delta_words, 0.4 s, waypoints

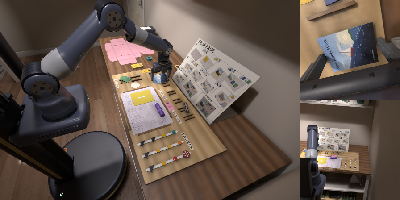R 78 563 765, -5 99 12, 94 0 35, 110. Base. Camera 594, 1 72 70, 100 -1 0

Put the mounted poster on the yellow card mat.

R right 1 up 1 near 1 B500500500
